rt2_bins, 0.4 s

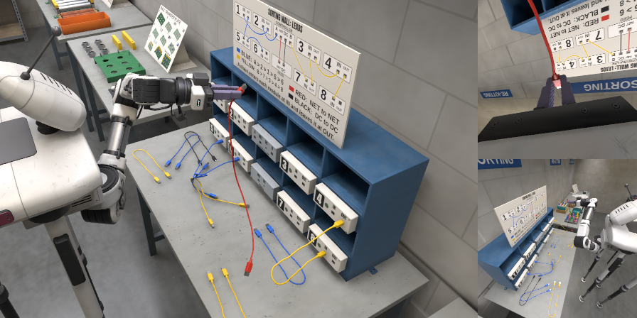R 613 -152 654, 95 -25 -17, 26 97 0, 14. Base. Camera 153 -964 1173, 39 68 -62, 87 -50 0

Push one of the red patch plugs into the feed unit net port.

0 128 128 128 128 128 128 255 128 128 128
